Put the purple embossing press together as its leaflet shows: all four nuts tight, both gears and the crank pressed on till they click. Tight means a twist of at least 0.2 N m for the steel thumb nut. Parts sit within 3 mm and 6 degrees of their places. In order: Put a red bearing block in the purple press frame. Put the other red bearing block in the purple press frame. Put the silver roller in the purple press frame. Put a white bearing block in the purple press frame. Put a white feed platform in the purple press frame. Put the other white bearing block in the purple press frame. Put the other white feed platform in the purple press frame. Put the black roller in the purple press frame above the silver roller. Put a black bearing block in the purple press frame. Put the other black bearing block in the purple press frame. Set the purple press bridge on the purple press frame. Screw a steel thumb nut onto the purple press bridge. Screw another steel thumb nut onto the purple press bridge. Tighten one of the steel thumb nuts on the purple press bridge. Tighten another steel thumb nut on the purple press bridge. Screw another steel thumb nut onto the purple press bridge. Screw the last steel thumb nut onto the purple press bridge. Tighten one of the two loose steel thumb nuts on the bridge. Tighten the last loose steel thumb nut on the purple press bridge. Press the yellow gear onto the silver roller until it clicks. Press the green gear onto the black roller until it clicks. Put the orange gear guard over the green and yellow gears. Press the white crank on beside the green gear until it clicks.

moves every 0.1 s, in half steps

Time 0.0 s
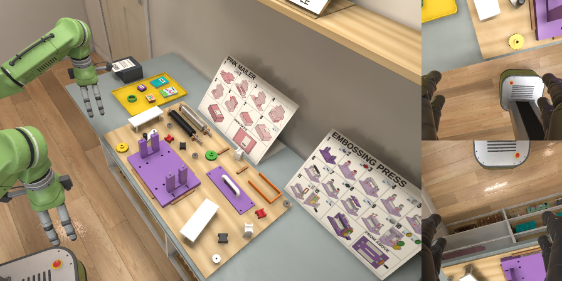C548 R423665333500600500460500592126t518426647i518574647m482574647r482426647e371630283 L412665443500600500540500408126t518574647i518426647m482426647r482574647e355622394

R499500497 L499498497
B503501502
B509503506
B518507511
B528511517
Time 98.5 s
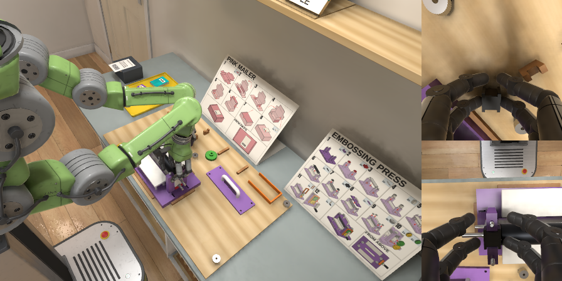C548 R489686384483598488438499578040t518471646i518528647m482524645r482476644e445628336 L494714442500600500600500505008t519513644i518489643m482481646r482518646e423633418

Rm500504502r500496502 Lt500505502
R498496499 Lm500503500
L498494499500498500500m500504500
R498496499 L498468499500496500500r500497499
R498494499 L498438495500490500500m500504499
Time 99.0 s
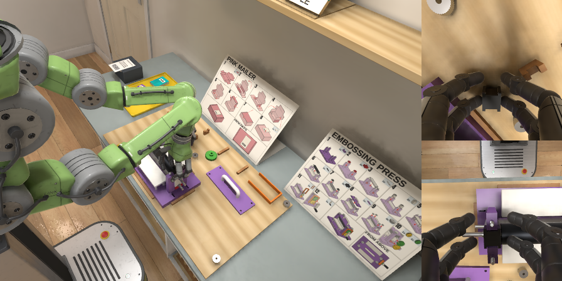C548 R489686384483598488437499578041t518471646i518528647m482529647r482471647e445627336 L494712442500600500600500506020t519518647i518482646m482481648r482520647e422633418

R501478498502492501500 L497410486501472498500r500496499
R507464498504482500500 L494400476501450498500m500504499
R530460500509466499500 L489406466501432498500
R555466501513450500500 L481422459500418500500m500505498r500495498
R577480505515438499500 L471442457498412499500
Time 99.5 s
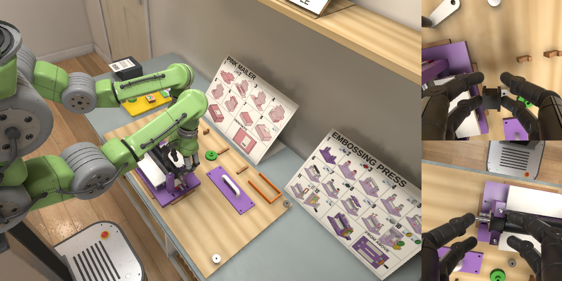C548 R496678384486598490421495561041t518471646i518528647m482529647r482471647e448622337 L492689435502600501585497553020t519518647i518482646m482481647r482520647e416634413

R588496509514434497500 L465456462498412499500
R592510510512434496500 L455466466498410499500m500505498
R590516510512434496500 L445468469498410499500r500494498
R588522509513434494500 L436470472496412500500
R586528508512434491500 L429470474495412502500m500506498
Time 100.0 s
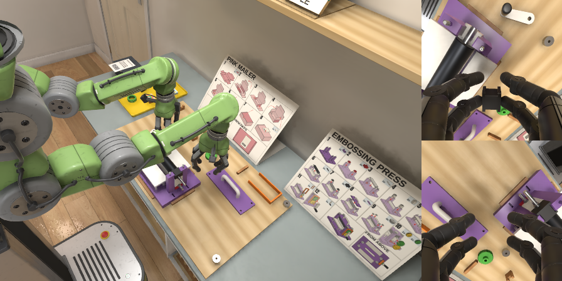C548 R520681387491599495400491503041t518471646i518528647m482529647r482471647e463620344 L479679427503600502520497598020t519518647i518482646m482481647r482519647e404634408

R582538509510436491500 L424474476497412503500
R578546507509438493500 L421478477497410503500r500494499
R568556506507442492500 L426494481497416503500r500493499
R554564505507448492500 L437512485496426505500
R532562501505464493500 L463534491497450503500m500507498r500493498
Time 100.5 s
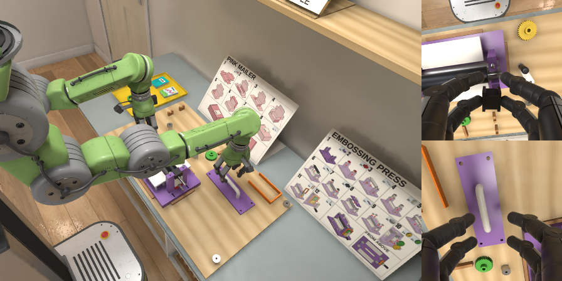C548 R539693389497600498412496453041t518471646i518529647m482529647r482471647e477620350 L462676421501600501452499588020t519518647i518482646m482481647r482519647e387632404

R515552499505478493500 L484546496497476501500
R504530500 L494534498
R497510501501498496500 Lr500493497
Lr500492497
hold
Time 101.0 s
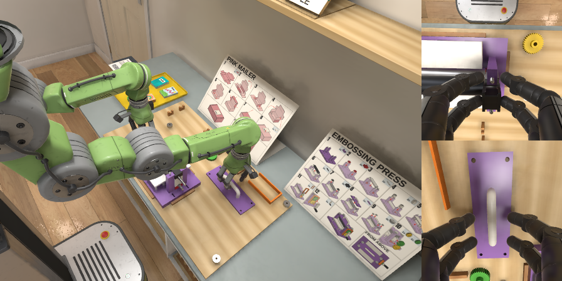C548 R542702389500600500419500441041t518471646i518529647m482529647r482471647e478622350 L459683420500600500438500578020t519518647i518482646m482481647r482519647e384634403

R496498499500500500500 Lm500508498
hold
hold
Rt500504500i500495500m500495500r500505500 L497504501
R498500499 L497508501
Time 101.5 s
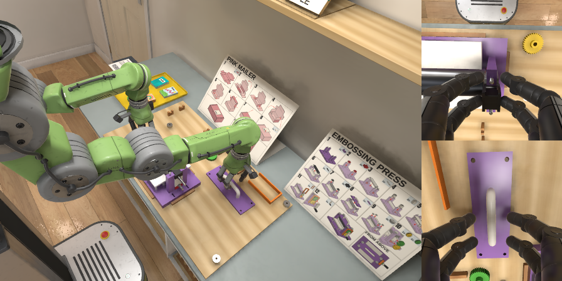C548 R542702389500600500419500441037t518473646i518526647m482526647r482474647e478622350 L459684421500600500438500578020t519518647i518482646m482481647r482519647e384634403

R498510499t500504500i500495500m500495500r500505500 L498510499m500509497r500492497
R498522499t500504500i500495500m500495500r500505500 L498512499
R498526499t500501500i500498499m500498499r500502499 L498512499r500491497
R497522501t500508498i500487496m500487496r500513496 L498508499
R498512499t500502500i500499500m500499500r500501500 L498504499
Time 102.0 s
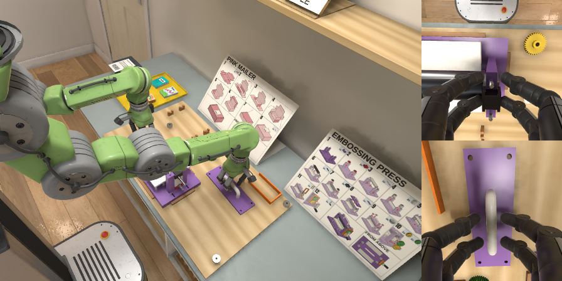C548 R542708389500600500419500441020t518481645i518516645m482516645r482483645e479623351 L459686421500600500438500578020t519518647i518482646m482481647r482519647e384635403

R498502499t500505499i500492498m500492498r500508498 Lm500510497
Rt500498501i500505502m500505502r500496502
hold
hold
R498502499t500502500i500498500m500498500r500502500 L498502499t500503500i500497500m500507497r500494498
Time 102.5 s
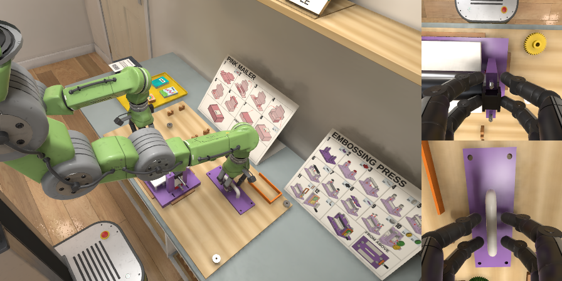C548 R542708389500600500419500441024t518480646i518520647m482520647r482481646e479623351 L459687421500600500438500578020t519518647i518482646m482481647r482519647e384635403

Rt500504500i500495500m500495500r500505500 L498504499t500509500i500491500m500500498r500500498
R498502499t500504500 Lt500510500i500490500m500497498r500504498
Rt500504500i500495500m500495500r500504500 Lm500495499r500505499
Rt500504500i500495500m500495500r500505500 Lm500494500r500506500
Rt500504500i500495500m500495500r500505500 Lm500494501r500506501
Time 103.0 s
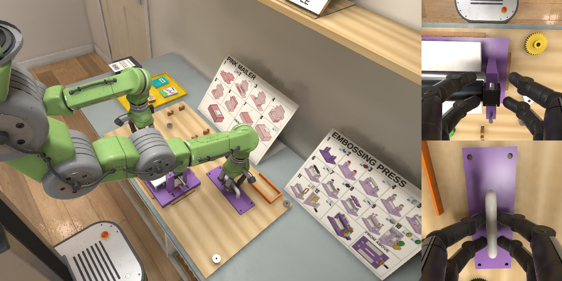C548 R542709389500600500419500441012t518486646i518514647m482514647r482486647e479624351 L459687421500600500438500578041t519529647i518472646m482476645r482525645e384635403

Rt500504500i500500499m500500499r500500499 Lm500495501
Rt500507497i500488495m500487495r500512495 L498498499m500497501r500503501
Rt500519490i500470483m500470483r500530483 L498488499
R498492499t500529481i500457470m500457470r500542470 L496478500
R496466500t500529481i500457469m500457469r500542469 L492472505
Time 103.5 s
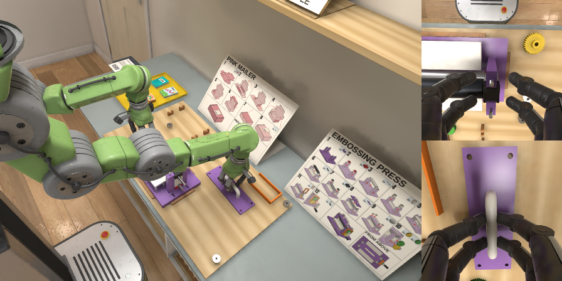C548 R542708389499600500419500441007t518489645i518512646m482512646r482489645e479624351 L458684421500600500438500579041t519529647i518472646m482472646r482528646e384635403

R492436504t500529481r500542469 L485470512
R481412510t500530481i500456467m500456467r500543468 L478472520501498498500
R466402517i500455466m500455466r500544467 L471478528
R450406526501498498500t500530480 L465486536498500499500
R434418533 L463490542499500497500
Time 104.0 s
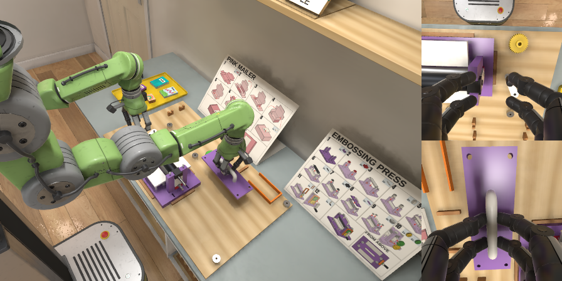C548 R536688392501600501420501441006t518489645i518512646m482512646r482489645e471620349 L453679427501600500437501578041t519529647i518472646m482472646r482528646e380633403

R422428538501498498500 L464498544
R415438539 L467500543
R407452538500498500500 L473500539501500503500
R403458537 L475502533
R400466534500498500500 L478502524
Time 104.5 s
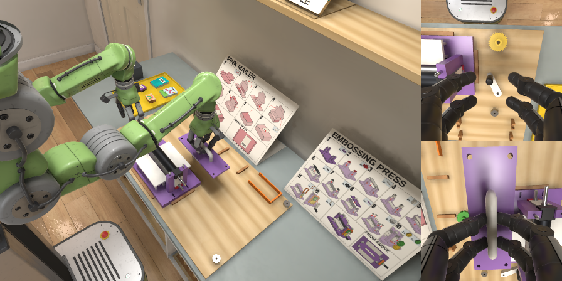C548 R511672403503600502421504439006t518489645i518512646m482512646r482489645e457619347 L445679438501600499437502578041t519529647i518472646m482472646r482528646e377633403

R395472530 L483502517503500503500
R392478522499498502500 L489500507
R391482513499498504500 L496500500
R397490501498498506500e463514480
R410500490498498506500e470522476
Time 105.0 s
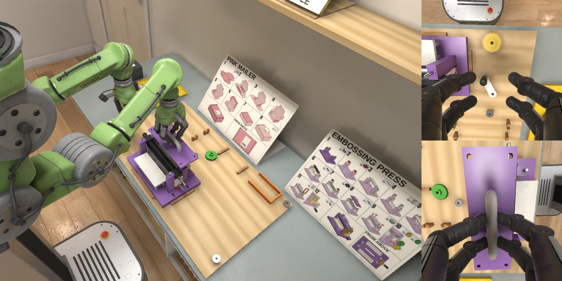C548 R484669407502600501422503438006t518489645i518512646m482512646r482489645e445621342 L443679440500600500438500578041t519529647i518472646m482472646r482528646e377634403

R436514487498498506500e478522479 Le502502501
R466522488
R486518493499500504500
hold
R498498499
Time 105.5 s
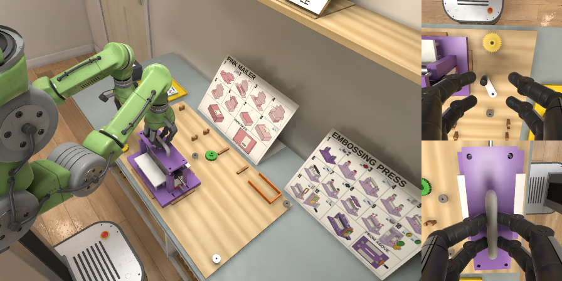C548 R477673405500600500422500437006t518489645i518512646m482512646r482489645e441624338 L443679440500600500438500578041t519529647i518472646m482472646r482528646e377634403

hold
R497496497
hold
hold
L499498497
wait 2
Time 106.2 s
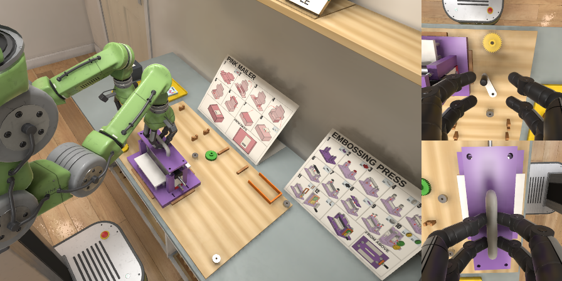C548 R477673405500600500422500437006t518489645i518512646m482512646r482489645e441624338 L443679440500600500438500578041t519529647i518472646m482472646r482528646e377634403

R498506499499500504500
R500514500496498505500
R501516498
R501514498
R499508497
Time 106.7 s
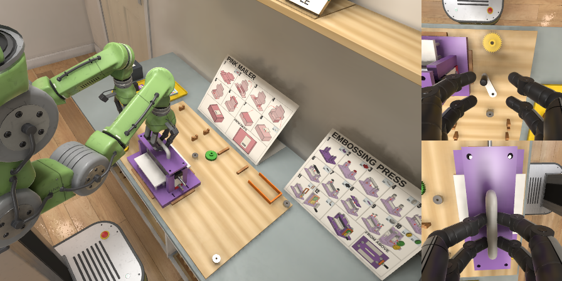C548 R477676405497600498423497437006t518489645i518512646m482512646r482489645e442625339 L443679440500600500438500578041t519529647i518472646m482472646r482528646e377634403

hold
hold
hold
R498498499
R498502499
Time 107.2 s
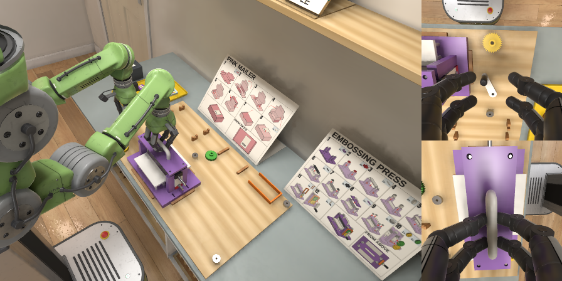C548 R477677405498600498423497437006t518489645i518512646m482512646r482489645e442626339 L443679440500600500438500578041t519529647i518472646m482472646r482528646e377634403

R498508499
R499512497
R499508497t500530481i500455465m500455465r500543468
hold
hold
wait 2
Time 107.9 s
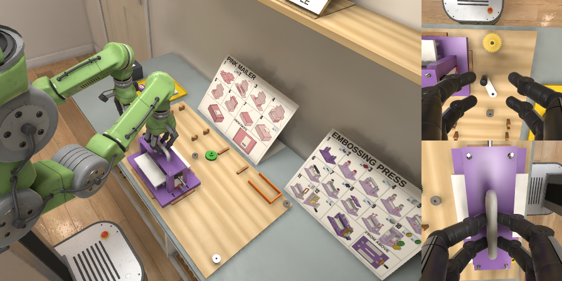C548 R477679405498600498423497437006t518489645i518512646m482512646r482489645e442627339 L443679440500600500438500578041t519529647i518472646m482472646r482528646e377634403

R498502499t500516492i500473486m500474486r500525487
R498504499t500500499i500499500m500499500r500501500
Rt500499500i500501500m500501500r500499500
Rt500499500i500501500m500501500r500499500
Rt500499500i500501500m500501500r500499500
Rt500498500i500502500m500502500r500499500
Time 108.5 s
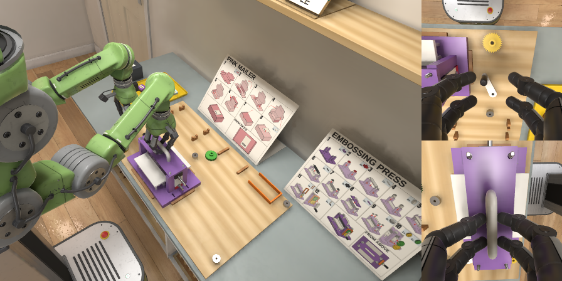C548 R477680405498600498423497437013t518486645i518515647m482515647r482486646e442627339 L443679440500600500438500578041t519529647i518472646m482472646r482528646e377634403

Rt500492501i500508500m500508500r500492500
hold
hold
Rt500498500
R499498497t500499500
R499496497r500499500
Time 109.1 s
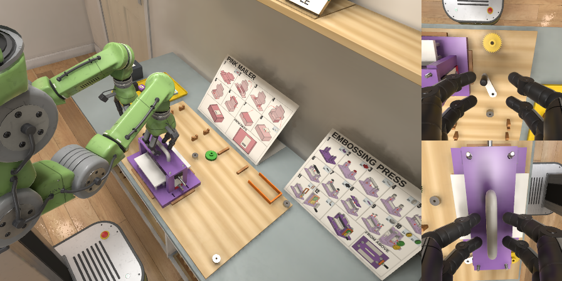C548 R477680405498600498423497437028t518478646i518522647m482522647r482478646e442627339 L443679440500600500438500578041t519529647i518472646m482472646r482528646e377634403

hold
hold
R499486497
R498464499
R503448491501500498500
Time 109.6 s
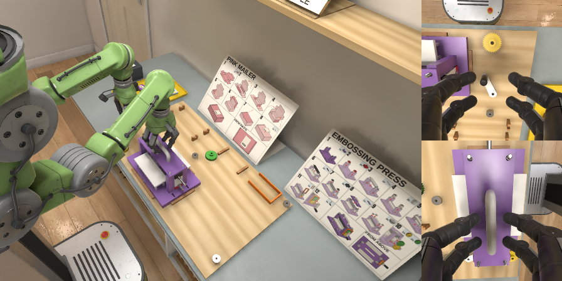C548 R477676405498600498423497437028t518478646i518522647m482522647r482478646e442626339 L443679440500600500438500578041t519529647i518472646m482472646r482528646e377634403

R512442479504500495500
R523444460e495484479
R535454438e499492478
R543468435497500503500e504498484
R545482446496500505500e511492498
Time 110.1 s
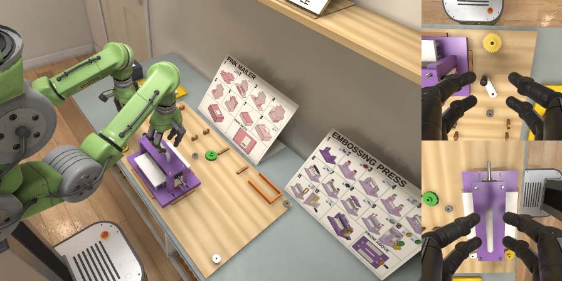C548 R485663393499600500422500437028t518478646i518522647m482522647r482478646e441622334 L443679440500600500438500578041t519529647i518472646m482472646r482528646e377634403

R538492467e512488502
R518498485496500500500e508494503
hold
hold
R497498497500500500500
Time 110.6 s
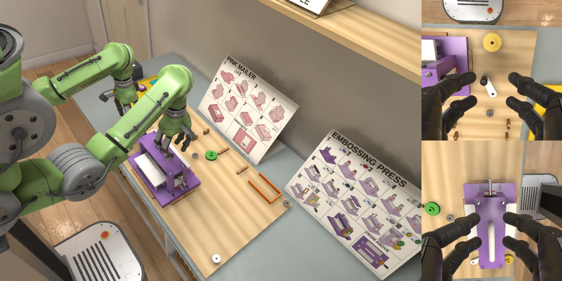C548 R490663389498600498423497437028t518478646i518522647m482522647r482478646e443621334 L443679440500600500438500578041t519529647i518472646m482472646r482528646e377633403

hold
hold
hold
B500501500
B500509500
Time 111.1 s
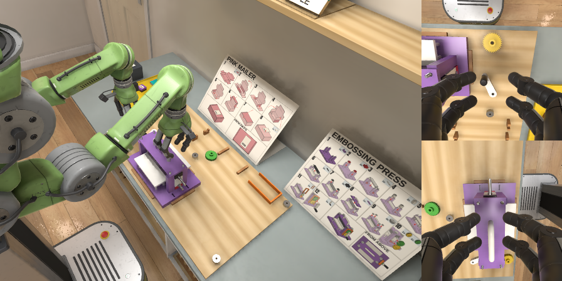C548 R490663389497600498423497437028t518478646i518522647m482522647r482478646e443621334 L443679440500600500438499578041t519529647i518472646m482472646r482528646e377633404

B501521500
B501529500
B501528501
B500518501
hold
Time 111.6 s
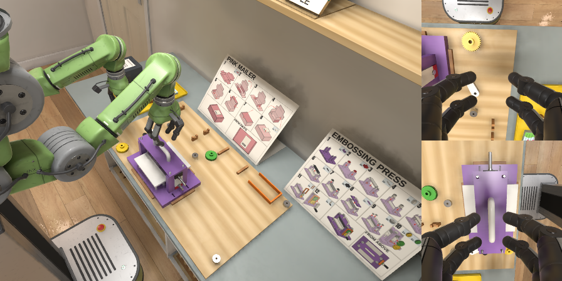C548 R481662401498600497423497437028t518478646i518522647m482522647r482478646e436621344 L434680452500600499437501578041t519529647i518472646m482472646r482528646e370633413

hold
hold
hold
hold
hold
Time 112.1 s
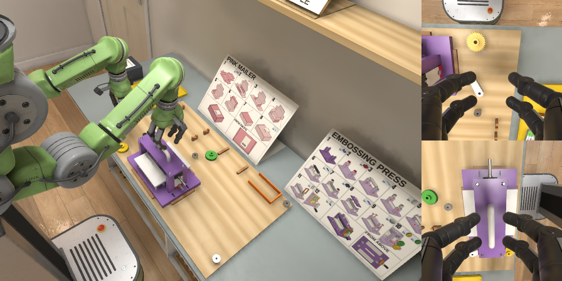C548 R483663397497600499423497437028t518478646i518522647m482522647r482478646e436621343 L437679448500600501437499578041t519529647i518472646m482472646r482528646e370633413

R490498509
hold
hold
R526506482502484501500i500499500m500499500 L511504498500490500500t500499500i500501500m500501500r500499500
R550516469502466501500t500504500i500495500m500495500r500504500 L523510502503480499500t500493500i500506500m500506500r500494500
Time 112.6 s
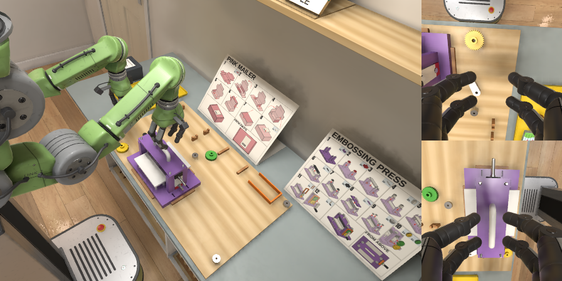C548 R486663397497600498428497431028t518478646i518522647m482522647r482478646e436621344 L437680450500600500434500575040t519528647i518472646m482472646r482528646e371633413

R568528461502458501500 L531518509503474499500t500488500i500511500m500511500r500489500
R577534454503456499500t500504500i500495500m500495500r500504500 L536524513501470496500t500496499i500504499m500504499r500496499
R578540445501454498500t500501500i500499500m500499500r500501500 L539530516501466496500t500485494i500521492m500521492r500479492
R574544438501454498500t500507498i500489496m500490496r500510497 L543532516501462496500t500497500i500503500m500503500r500497500
R570546432503454497500t500501500i500499500m500499500r500501500 L546532515501460496500i500500502m500500502r500500502
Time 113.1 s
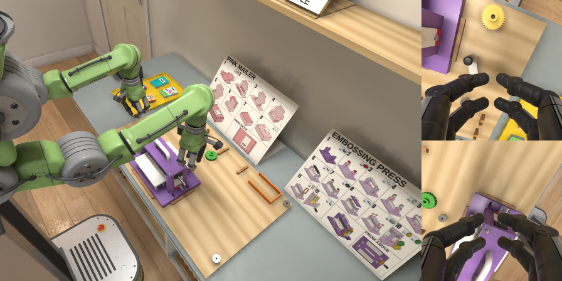C548 R506674384497600499462498407011t518486645i518513645m482513645r482486645e443623344 L448688454501600501414500551011t519514645i518487644m482487644r482513644e378635417

R566548426503454497500t500503499i500494499m500494499r500505499e521522489 L546532515501460496500t500497500i500505500m500505500r500495500e520500509
R557550421501454498500t500498501i500504502m500504502r500497502e511514493 L545530517501460496500t500482492i500526488m500526488r500475488e538504518
R550550416501454498500 L547530517501460498500t500502501i500498501m500498501r500502501
R544550414501454496500r500498501 L546530519501460498500
R536550413501454496500 L546530519499460497500
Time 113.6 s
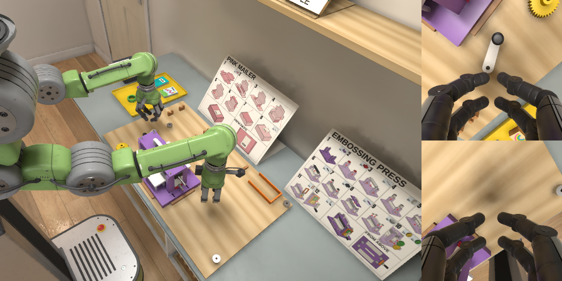C548 R520687364498600500500500400015t518484646i518515647m482516647r482484647e448626340 L459696459501600502402501520008t519513646i518489645m482489645r482512645e389635422

R529550409501456498500 L546530519499460497500m500495502
R524548406499458497500 L546528519498458499500
R518548404499460497500 L546528519498458499500
R514548405501460498500 L544528520500460500500
R512548404501460498500 L538528518500462500500
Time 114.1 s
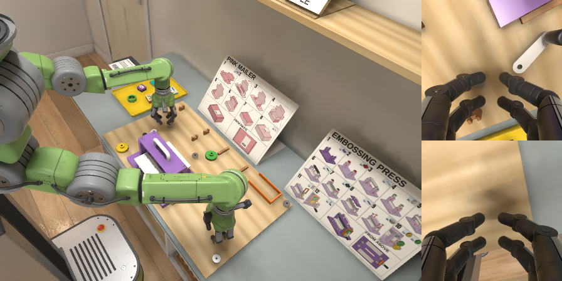C548 R527701337498600500542501409016t518484646i518516647m482516647r482484646e451629334 L473705465500600501402500478016t519516647i518484646m482484647r482516646e404631429

R508546409499462497500 L533526514498466499500
R503542427499466497500 L522524510498472499500
R500534447499470497500 L512520507501478498500
R498518471499482497500 L503512503501488498500
hold
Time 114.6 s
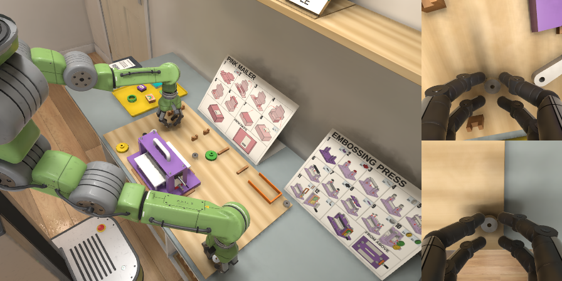C548 R528710322499600500563501422016t518484646i518516647m482516647r482484646e454630330 L478710467499600500409499460016t519516647i518484646m482484647r482516646e411628433

hold
R497498501
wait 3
L497498501
hold
hold
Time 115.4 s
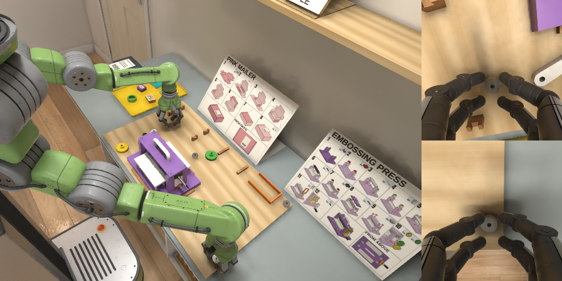C548 R528710322500600500562500422016t518484646i518516647m482516647r482484646e453631330 L478710467500600500408500460016t519516647i518484646m482484647r482516646e411628433

L497500501
hold
R497502501 L496504500
R496510505 L495512502
R494518504 L494520504
R497522503 L495522502
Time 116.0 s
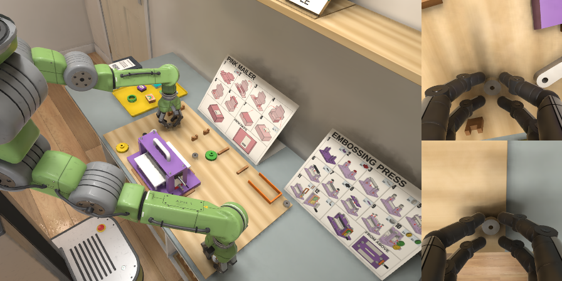C548 R528713323500600500562500422016t518484646i518516647m482516647r482484646e453631330 L478713467500600500408500460016t519516647i518484646m482484647r482516646e412629434

R497518501 L496518500
hold
hold
hold
hold
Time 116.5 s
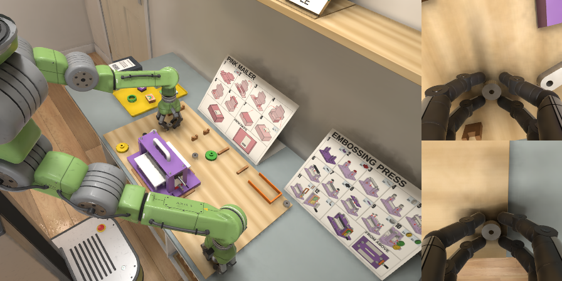C548 R528715323500600500562500422016t518484646i518516647m482516647r482484646e454632330 L478715467500600500408500460016t519516647i518484646m482484647r482516646e412629434

hold
R497500501t500502500i500497500m500497500r500503500 L497502501t500497500i500502501m500503500r500498501
R497502501t500504500i500495500m500495500r500505500 L497504501t500495500i500504501m500505500r500496501
R498502499t500504500i500495500m500495500 L498502499t500495500i500505500m500506500r500495500
Rt500504500i500495500m500495500r500505500 Lt500495500i500506500m500506500r500494500
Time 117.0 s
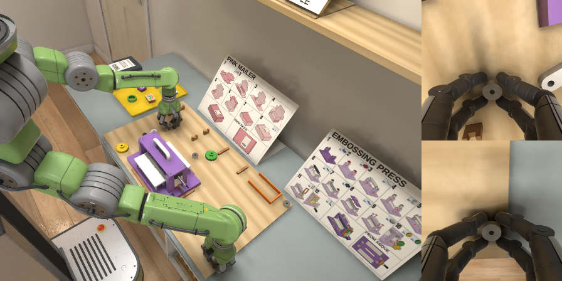C548 R528716323500600500562500422008t518488646i518512647m482512647r482488647e454632330 L478716467500600500408500460009t519512647i518487647m482488647r482513647e412629434

Rt500504500i500495500m500495500r500505500 Lt500495500i500506500m500506500r500494500
Rt500504500i500495500m500495500r500505500 Lt500495500i500506500m500506500r500494500
Rt500504500i500495500m500495500r500505500 Li500503500m500503500r500496500
R497496503t500504500i500496500m500496500r500504500 L497498501t500496498i500506497m500506497r500494497
R498484510t500501499i500497498m500496498r500503498 L496476500500498500500t500493496i500511494m500511494r500489494
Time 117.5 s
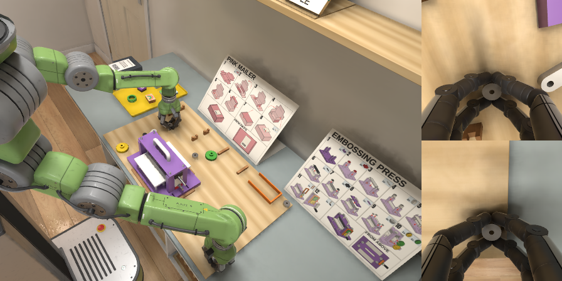C548 R528716323500600500562500422000t519493647i518507647m482507647r482493647e454632330 L478716467500600500408500460000t519507647i518493647m482493647r482507647e412629434

R501470520t500504498i500492496m500491496r500508496 L496446499500494500500t500492495i500513493m500513493r500487493
R501460543500498500500t500507496i500487493m500487493r500513493 L495422490500488500500t500491496i500513494m500513494r500486494
R500458568500496500500t500509496i500487493m500486493r500514493 L490414481500478500500r500487494
R500454587497492501500i500487494 L483414466500468500500
R495452594499492502500 L475420452499458502500
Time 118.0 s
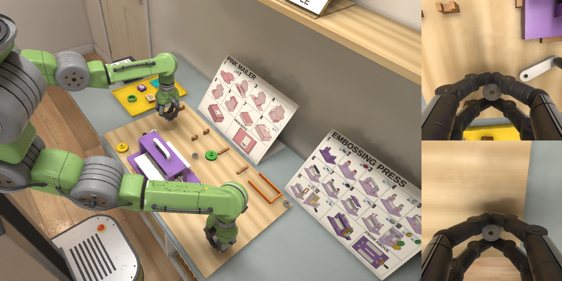C548 R529706337500600499565499424000t519493646i518505646m482505646r482494646e453630334 L476697463501600500416501446000t519505646i518494646m482495646r482506646e406626430

R489448594499492502500 L469432440499448502500
R481446593500492500500 L464444429499442502500e460494464
R473446592500490500500 L458454423497436501500
R466448588502490501500 L457460420497432501500
R456450584502490501500 L456464418497430501500
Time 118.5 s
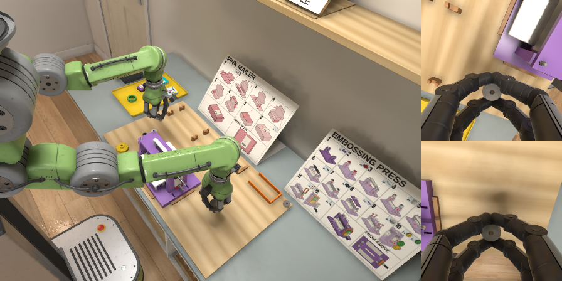C548 R524694359499600498570499429000t519493646i518505646m482505646r482494646e450625340 L468683447501600500450501413000t519505646i518494646m482495646r482506646e393624420

R451450582502490501500 L458466418499428502500
R443454579502490501500 L462468418499426502500e461490473
R436458575504490501500 L466470419497426501500e466504477
R430464570504490501500e471498504 L473484428497430501500e475510482
R428474563502490501500e471506502 L483500441497440501500e485506488
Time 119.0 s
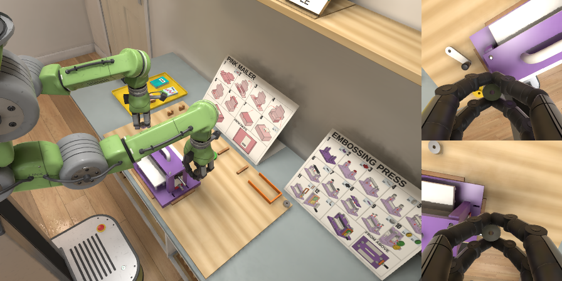C548 R507681382500600499577499436000t519493646i518505646m482505646r482494646e442623342 L458675424501600501520500402000t519505646i518494646m482495646r482506646e382623412

R437488549502492501500 L490522462497458501500
R453500534502494501500 L495534485499478502500
R474504518502496501500 L497526497
L501508498500498500500
hold
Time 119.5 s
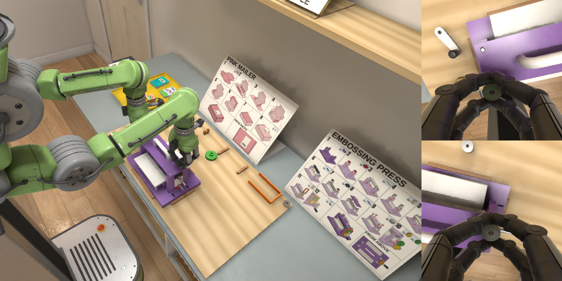C548 R497680391500600500580500440000t519493646i518505646m482505646r482494646e438624342 L457680419499600500540500408000t519505646i518494646m482495646r482506646e381624411

L496498499
hold
R496500499
R496504499501500503500 L498504499
R499508497503498503500 L496508499501500498500
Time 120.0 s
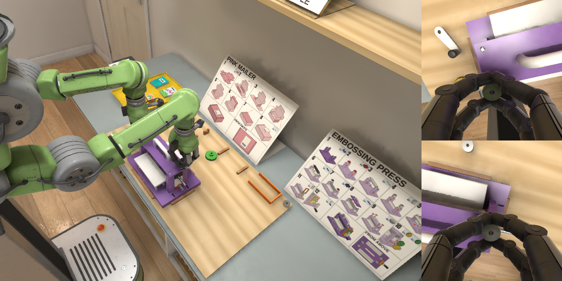C548 R497681390499600500580501440000t519493646i518505646m482505646r482494646e438624342 L457681419500600500540500408000t519505646i518494646m482495646r482506646e381625411

R501510498504500501500 L496510499
R499512497 L498510499
R496510499 L500508500
R496508499 L498508499
hold
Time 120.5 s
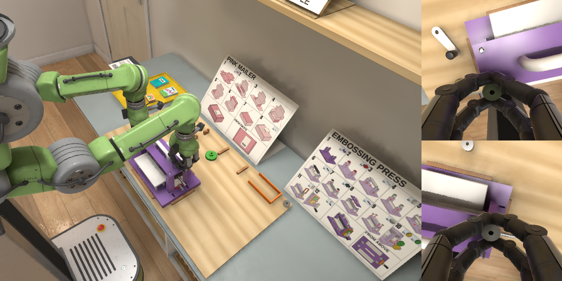C548 R497684390499600502580502440000t519493646i518505646m482505646r482494646e437626341 L457683419500600500540500408000t519505646i518494646m482495646r482506646e380626411

R498500499r500513494
Rt500507497i500489495m500489495r500512495
Rt500505498i500492496m500491496r500509496
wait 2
R498500499498500499500t499512494i500483491m500483491r500518491 L498502499t499484491i500524486m500524486r500476486
R496502500497506497500t499520489i500472483m500472482r500529482 L498504499498508499500t499474483i500538472m500538472r500462472
